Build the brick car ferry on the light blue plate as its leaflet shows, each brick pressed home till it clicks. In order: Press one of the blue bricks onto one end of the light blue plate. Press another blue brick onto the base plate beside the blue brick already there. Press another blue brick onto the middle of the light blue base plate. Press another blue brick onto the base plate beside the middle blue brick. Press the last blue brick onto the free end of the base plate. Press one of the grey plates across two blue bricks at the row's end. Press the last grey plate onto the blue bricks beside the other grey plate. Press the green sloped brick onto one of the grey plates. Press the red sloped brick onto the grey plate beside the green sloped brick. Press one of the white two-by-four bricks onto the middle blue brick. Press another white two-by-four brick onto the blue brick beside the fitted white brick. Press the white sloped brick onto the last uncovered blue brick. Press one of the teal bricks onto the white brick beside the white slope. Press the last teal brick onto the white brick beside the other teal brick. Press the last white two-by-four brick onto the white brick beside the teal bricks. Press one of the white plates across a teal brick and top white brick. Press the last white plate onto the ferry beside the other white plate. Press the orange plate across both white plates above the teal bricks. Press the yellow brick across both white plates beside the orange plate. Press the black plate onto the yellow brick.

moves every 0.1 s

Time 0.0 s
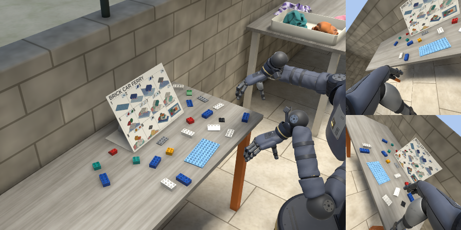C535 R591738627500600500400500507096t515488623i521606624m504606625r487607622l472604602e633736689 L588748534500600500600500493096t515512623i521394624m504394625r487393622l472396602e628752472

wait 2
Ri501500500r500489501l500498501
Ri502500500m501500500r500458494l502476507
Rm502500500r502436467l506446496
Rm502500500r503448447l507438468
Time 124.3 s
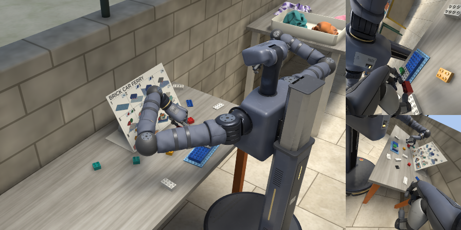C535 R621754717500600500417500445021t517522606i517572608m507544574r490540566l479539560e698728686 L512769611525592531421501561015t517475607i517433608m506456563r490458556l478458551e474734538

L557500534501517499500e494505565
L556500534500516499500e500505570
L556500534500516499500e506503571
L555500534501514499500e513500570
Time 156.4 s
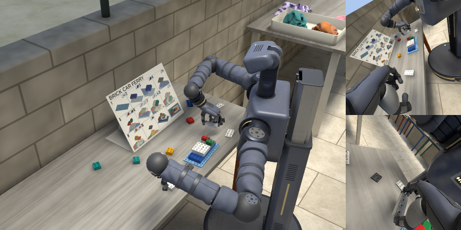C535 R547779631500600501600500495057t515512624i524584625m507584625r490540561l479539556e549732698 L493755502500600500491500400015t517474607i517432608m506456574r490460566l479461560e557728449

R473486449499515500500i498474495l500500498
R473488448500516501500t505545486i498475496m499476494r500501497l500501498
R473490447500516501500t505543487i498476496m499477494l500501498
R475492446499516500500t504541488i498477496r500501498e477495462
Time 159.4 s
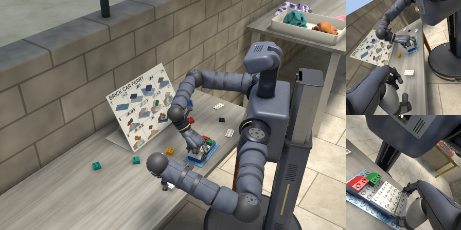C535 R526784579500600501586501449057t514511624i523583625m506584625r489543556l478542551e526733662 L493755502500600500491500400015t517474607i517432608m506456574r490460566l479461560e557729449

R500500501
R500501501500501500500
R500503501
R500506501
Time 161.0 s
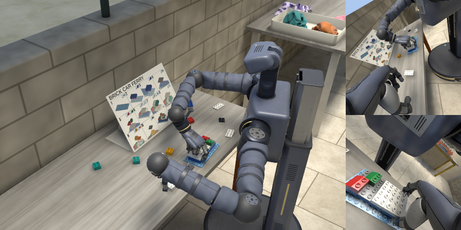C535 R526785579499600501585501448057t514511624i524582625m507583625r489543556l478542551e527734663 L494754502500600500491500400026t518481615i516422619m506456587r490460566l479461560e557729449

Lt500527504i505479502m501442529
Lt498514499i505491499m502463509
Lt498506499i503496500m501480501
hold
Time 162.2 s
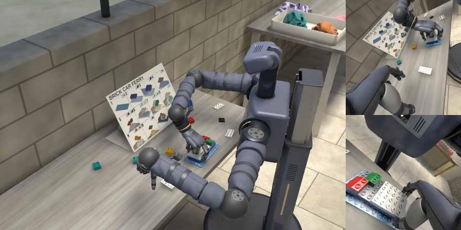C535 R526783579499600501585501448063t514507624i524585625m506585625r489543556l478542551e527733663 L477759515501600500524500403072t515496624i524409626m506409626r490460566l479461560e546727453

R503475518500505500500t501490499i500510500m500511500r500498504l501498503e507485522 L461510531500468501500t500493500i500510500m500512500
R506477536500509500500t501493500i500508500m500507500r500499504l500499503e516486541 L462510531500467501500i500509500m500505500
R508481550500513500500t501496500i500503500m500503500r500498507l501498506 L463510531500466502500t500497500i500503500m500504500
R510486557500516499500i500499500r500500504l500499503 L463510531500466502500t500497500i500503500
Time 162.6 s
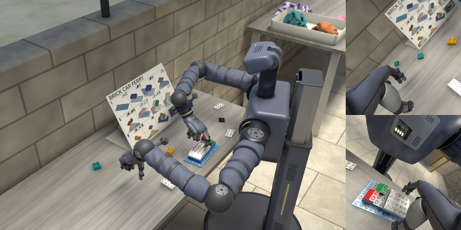C535 R529773593498600501578502437079t515500624i524594625m507594625r490541560l478540554e534727679 L460764528501600500568499426054t515489624i524420626m506420626r490460566l479461560e535727458

R510489560500519499500l500500502e545496562 L464510530500466501500t500496500e465494523
R510490560500520499500t500501500r500500502l501499503e553494559 L464510529499465501500i500503499m500502499e463493527
R510490559500521499500e559496553 L463509529499465502500t500489499i500507499m500506499r500500498l500499498e460495534
R510491559500522500500r500500502e566498547 L462510529500466501500t500499500i500500499m501500500r499500500l500499500e459497540
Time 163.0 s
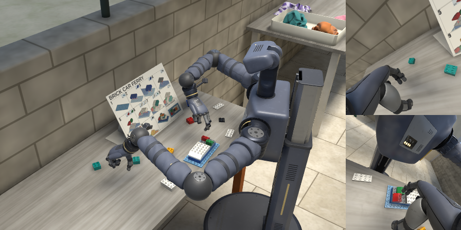C535 R534768620499600500555501416077t515501624i524592625m507593625r490541564l479539558e557725705 L444768541501600500595499470045t515484624i524423625m506423625r490460566l479461559e518724471

R509491559500523500500r500500502l500500501 L461510530500466501500i500498500m500499500e459498548
R509490558500524499500 L461511530499467501500r500500501l500500501e460498556
R510490558501523499500r500499501 L461511531499470501500m500499500e465499560
R510491558501523499500 L461510530499473501500
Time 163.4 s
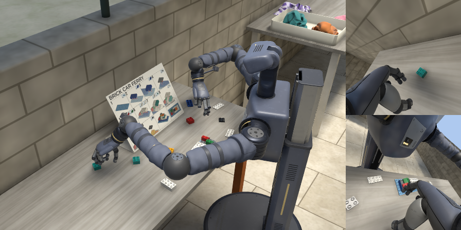C535 R538764646500600500522500402077t515501624i524592625m507593625r490541566l478539559e589725719 L427773555501600500598499518047t515484624i524422625m506422625r490460566l479460560e501724495

R510491558500523500500 L466509526499478501500
R509490559500523500500 L472507522500483501500
R510490559501522500500 L480505516500489501500
R510490559501520499500 L487503510499494501500
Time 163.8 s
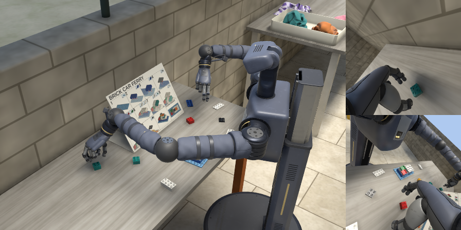C535 R543759672499600500486500401077t515501624i524592625m507592625r490540566l478539559e616727720 L414776565501600500591499543047t515484624i524422625m506422625r490460566l479460560e494726517

R510490557500518499500 L493502504499497501500
R509491554500516500500
R507492547501512500500
R505494538501508500500
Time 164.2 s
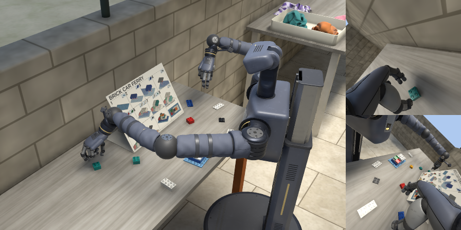C535 R547755696500600499463499407077t515501624i524592625m507592625r490540566l478539559e628728718 L413777566500600499589500545047t515484624i524422625m506422625r490460566l479460560e494726521

R503496527501505500500
R502497517501503499500
R501499508
R500500502
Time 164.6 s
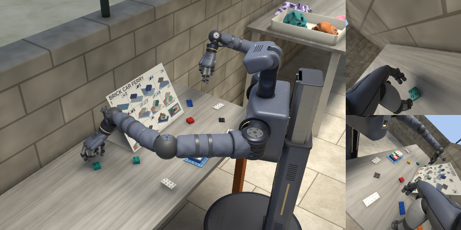C535 R549754705500600500458500409077t515501624i524592625m507592625r490540566l478539559e630728717 L413777566500600499589500545047t515484624i524422625m506422625r490460566l479460560e494726521

R500500500500500500500
hold
L500501500
L501508500501500500500
L501516501
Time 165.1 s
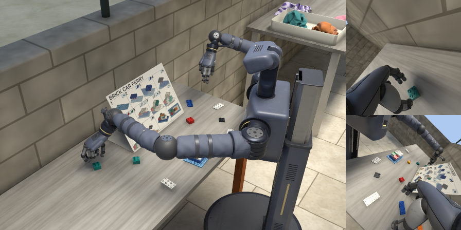C535 R549754705500600500458500409077t515501624i524592625m507592625r490540566l478539559e630728717 L413778566500600500589500545047t515484624i524422625m506422625r490460566l479460560e494727521

L500522500500501500500
L500524500e500509501
Re501501500 L501520500e501506501
L501513500501500500500
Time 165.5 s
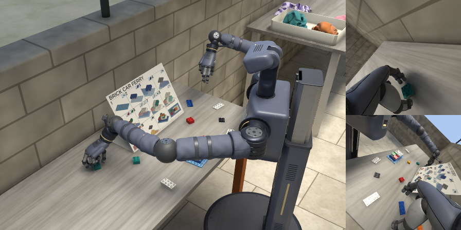C535 R549754705500600500458500409077t515501624i524592625m507592625r490540566l478539559e630728717 L413788566500600500590500544047t515484624i524422625m506422625r490460566l479460560e494731521

L500507500
hold
hold
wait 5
L500500499499501500500t500491500i500508500m500508500
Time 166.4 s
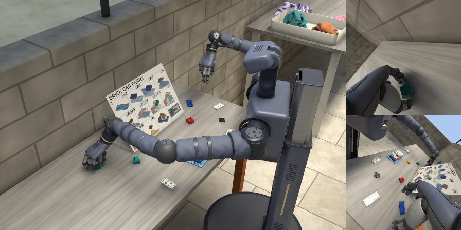C535 R549754705500600500458500409077t515501624i524592625m507592625r490540566l478539559e629728717 L413789566500600501590500544047t515484624i524422625m506422625r490460566l479460560e494732521

Lt500487500i500512500m500512500
Li500512500m500512500
L501499500t500489500i500512500m500512500
L501498500t500493498i499502499m500503499
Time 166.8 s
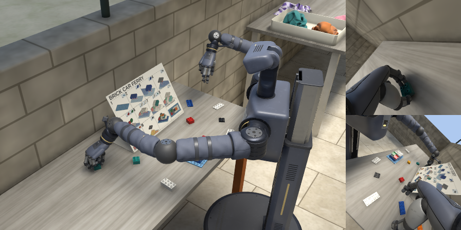C535 R549754705500600500458500409077t515501624i524592625m507592625r490540566l478539559e629728717 L413789566500600500590500543028t515476625i524433626m507433626r490460566l479460560e494732521

L500496500t502474491i498509497m499509495r500500497l500500498
L500488500t505459481i497516494m499516491
L504479501501502500500t505457479i498520493m499520490r500500497l501500497
L520477503501509500500t505458479i498524491m499523489r500500497
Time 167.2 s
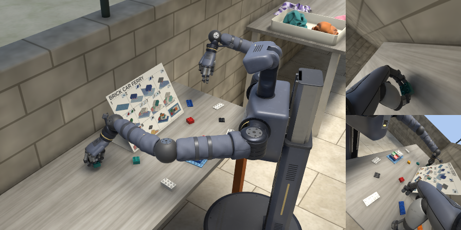C535 R548754705500600500458500409077t515501624i524592625m507592625r490540566l478539559e629728717 L414784566500600500591500542025t516472624i523431625m506432625r490460563l479460558e494729519

L537480505500517500500r500500497l501499498
L549486506500523499500r500500497l500500498e512488456
L555490508500528499500r500500497l500500498
L556494508500531499500
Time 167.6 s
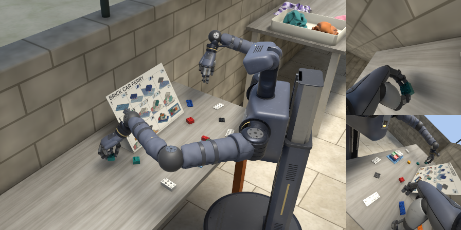C535 R549754704500600500458500409077t515501624i524592625m507592625r490540566l478539559e629729717 L433777569500600500599500510025t515472624i525432625m506432625r490460560l479460555e499725501

L554495508500533499500r500499497l500499498
L551496508500534499500
L550496508500535499500e517499471
L550496507500536499500r499499499l500499498e517498474
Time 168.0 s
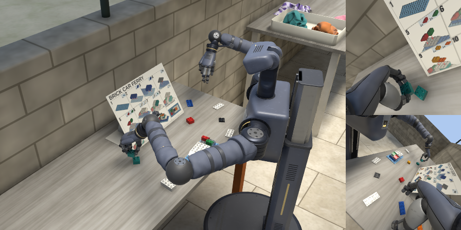C535 R548754705500600500458500409077t515501624i524592625m507592625r490540566l478539559e629728717 L456775572500600499592500460025t515472624i525432625m506432625r491459557l479459553e506725486

Re500502500 L549496507501536499500e516499477
L548497507501536499500e514499483
L547496507500536499500t506458479r500499499e511501487
L548495508500536499500e508500491
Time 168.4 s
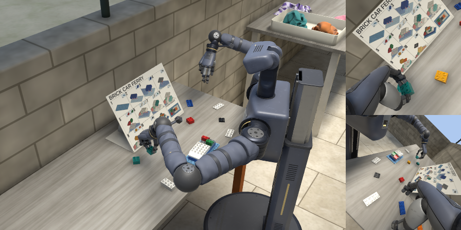C535 R549754705500600500458500409077t515501624i524592625m507592625r490540566l478539559e629728717 L478773575500600499558500418025t515472624i525432625m506432625r490458557l478458551e512725477

L549496508500535499500
L549495507501535499500
L550495507501535499500
L551495508500534499500
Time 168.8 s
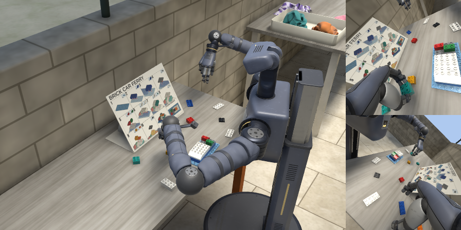C535 R549754705500600500458500409077t515501624i524592625m507592625r490540566l478539559e629729718 L500771578499600500508500400025t515472624i525432625m506432625r490458556l478458551e514725475

L553496509500533499500
L554497509500531499500e489500513
L553498508500528499500e487498517
Re501500500 L546502507500522499500e487499516
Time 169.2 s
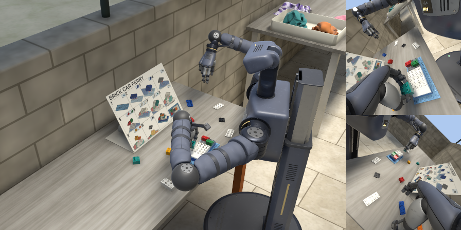C535 R549754705500600500458500409077t515501624i524592625m507592625r490540566l478539559e630728717 L523769581499600500462499407025t515472624i525432625m506432625r490458556l478458551e509725481

L537508505500516499500
L522512503500509499500
L508513502500504499500
L502509500
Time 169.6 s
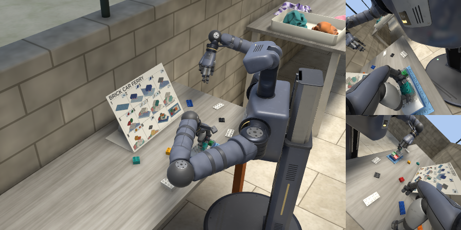C535 R549754705500600500458500409077t515501624i524592625m507592625r490540566l478539559e629728717 L534774583500600499448499415025t515472624i525432625m506432625r490458556l478458551e506727486

L500503500
hold
hold
hold
L499503501501500500500
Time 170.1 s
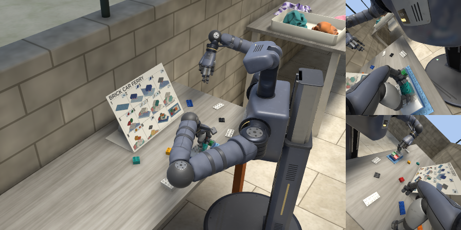C535 R549754705500600500458500409077t515501624i524592625m507592625r490540566l478539559e629728717 L534775583500600499448500415025t515472624i525432625m506432625r490458556l478458551e506728486

L498505503
L498505502
L499504501
L500504500
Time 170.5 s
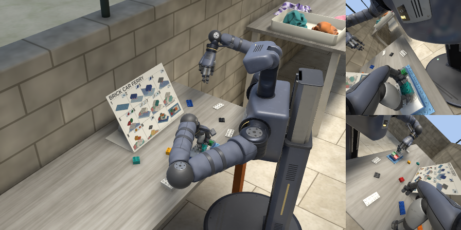C535 R549754705500600500458500409077t515501624i524592625m507592625r490540566l478539559e629728717 L533777584500600500448500415025t515472624i525432625m506432625r490458556l478458551e506729486

L500504500
hold
hold
L500505500
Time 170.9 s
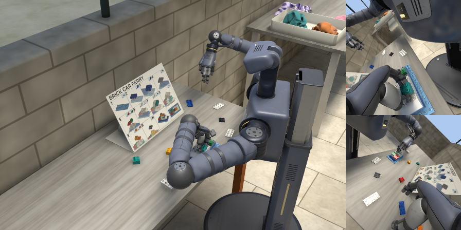C535 R549754705500600500458500409077t515501624i524592625m507592625r490540566l478539559e629728717 L533778584500600500448500415025t515472624i525432625m506432625r490458556l478458551e506729486

L500508500
L500509500
L500510500
Lt507457479i496523492m499522491r500499500
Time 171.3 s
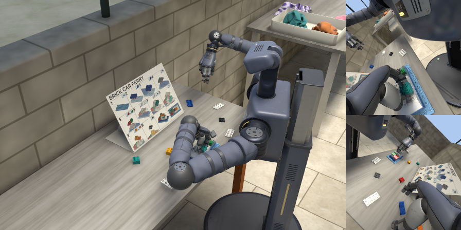C535 R549754704500600500458500409077t515501624i524592625m507592625r490540566l478539559e629728717 L533779584500600501448501415025t515473624i525433625m506433624r490458556l478458551e506730486

Lt505457478i496522492
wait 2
L500505500500500500500t502476492i499511497m499511496
L500501500t500500501i501500500m500501500
L500501500500500500500t500501500i500499500m500499500
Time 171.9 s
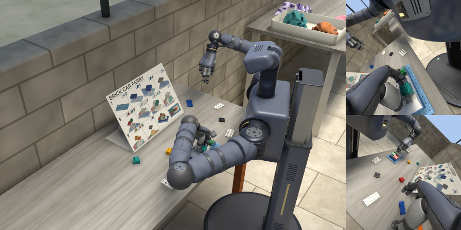C535 R549754705500600500458500409077t515501624i524592625m507592625r490540566l478539559e629728717 L533778584500600501448501415028t515475625i524432625m507432625r490457556l478458551e506730486

L500499500t500502500i500497500m500498500
L500490499t500502500i500496500m500496500
L497480499500499500500t500509500i500492500m500492500r500501502l500501501
L483480498500496500500t500510500i500491500m500490500r500500504l500501503e504489495
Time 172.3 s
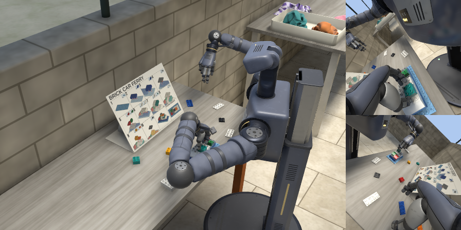C535 R549754705500600500458500409077t515501624i524592625m507592625r490540566l478539559e629728717 L533774584500600501448501414035t515478625i524428625m507428625r490457556l478459551e506728486

R499500500 L466486496500493500500t500507499i500495500m499494500r500501504l500501503e507491490
R499500499 L450494494500489500500t500503500l501501506
L441501493500485500500r500503504
L438505493500482500500r500502504l501501504
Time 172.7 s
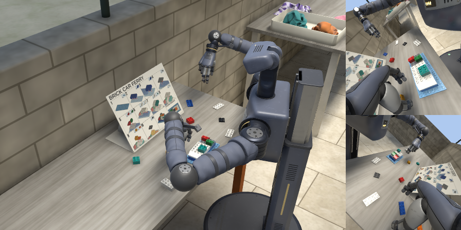C535 R548754704500600500458500409077t515501624i524592625m507592625r490540566l478539559e629729718 L512771582500600501463501407048t515485624i524422625m506422625r490459561l479460557e509727481

L438507494500480500500t500499500r500501504l500501502e502502498
L437507493499480500500i500499500r500500502e500500499
L437506493499480501500r500500502l500500501e497500504
L439507493500481501500e495501507
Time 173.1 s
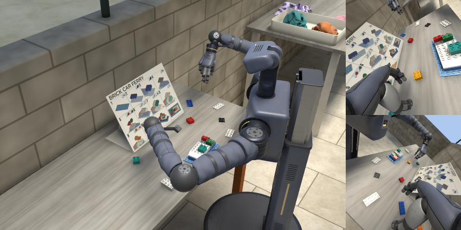C535 R548754704500600500458500409077t515501624i524592625m507592625r490540566l478539559e629728718 L481774578500600500496500400048t515485624i524422625m506422625r490460565l478461559e509728481

L442506494500483501500e493500510
L450505495500487501500
L460504496500491501500
L472503498500495501500
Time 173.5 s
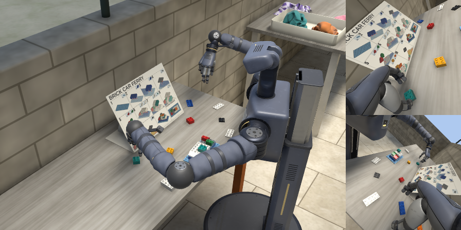C535 R548754704500600500458500409077t515501624i524592625m507592625r490540566l478539559e629728718 L461776576500600500514500401048t515485624i524422625m506422625r490460566l479461560e506729486

R501500500 L482502499500497501500
L491501499
hold
hold
hold
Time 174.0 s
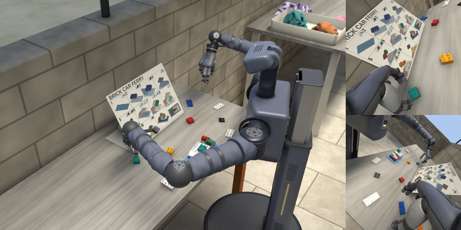C535 R549754704500600500458500409077t515501624i524592625m507592625r490540566l478539559e629728717 L457776576500600500516500401048t515485624i524422625m506422625r490460566l479461560e505729488

L500508500
L500517500
L500524500
L500525500499500500500
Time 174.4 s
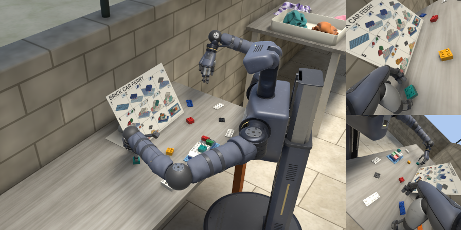C535 R549754704500600500458500409077t515501624i524592625m507592625r490540566l478539559e629728717 L457784576500600500516500401048t515485624i524422625m506422625r490460566l479461560e505732488

L500521500
L500513500e500501500
L500506500e500499500
L500501500
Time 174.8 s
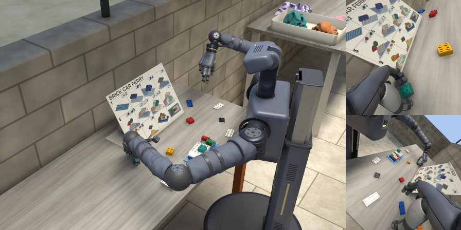C535 R549754704500600500458500409077t515501624i524592625m507592625r490540566l478539559e629729717 L457789576500600499516499401048t515485624i524422625m506422625r490460566l479461560e505734488

R500500500
hold
Lt500496500i500504500m500504500
L500500500501499499500t500488500i500512500m500511500
Lt500488500m500511500
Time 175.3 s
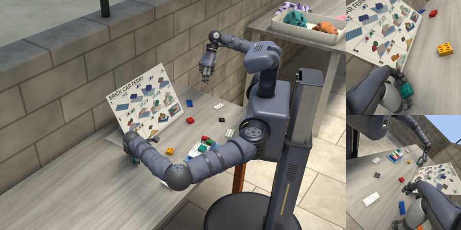C535 R549754705500600500458500409077t515501624i524592625m507592625r490540566l478539559e629728717 L457789576500600500516500401040t515481624i524426625m506426625r490460566l479461560e505734488

Lt500489500i499511500m500511500
Lt500495500i499507500m500508500
L500498500t502485495i499506498m500506497r500500499l500500499
L500496500t504467487i498513495m499512493r500500497l501500497
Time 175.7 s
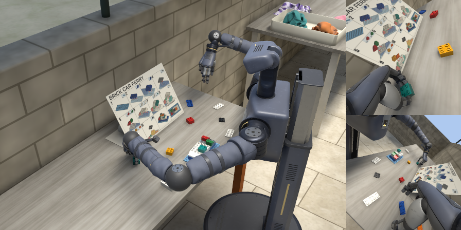C535 R549754705500600500458500409077t515501624i524592625m507592625r490540566l478539559e629728717 L457789576501600500517500401027t515476625i524434626m506434626r490460566l478461559e505734488

L500489500t506455478i497519492m499518490
L502482502499502501500t505459480r500500497
L510476510499507501500t505459480i497523492m500522491r500500497l501500498
L518474520500513500500l501500498
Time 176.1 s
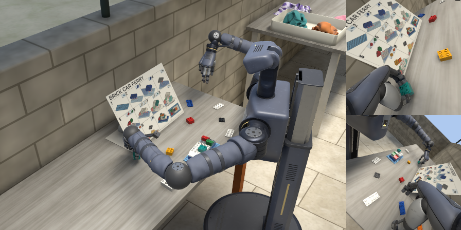C535 R548754704500600500458500409077t515501624i524592625m507592625r490540566l478539559e629728717 L459782578500600500512500401025t516472624i523432625m506432625r490460562l479461556e504731489

L526476529500520499500t504459480r500500497l500500498
L531479535500526500500r500500497l500500498e487493525
L533482537500529500500e486494530
L533484537500529499500m497522490r500499498l500499498e486497535
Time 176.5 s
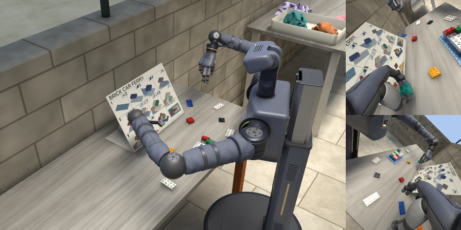C535 R549754704500600500458500409077t515501624i524592625m507592625r490540566l478539559e629728717 L472772592499600500475500403025t515472624i523433625m508432625r491460559l479461554e499729500

L532484536501527499500e487497537
L531485534500525500500e490496537
Re500501500 L528488529500520500500r499499499l500499499e492495533
L522490524500514499500
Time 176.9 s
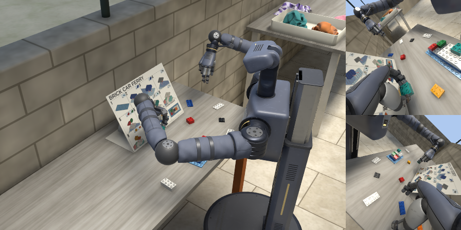C535 R549754705500600500458500409077t515501624i524592625m507592625r490540566l478539559e629728717 L486766607500600500441500419025t515472624i523432625m507432625r490459558l479460552e494727516

L516492518500509499500
L510495512500505500500r500499499l500499499
L505497505
L502499501
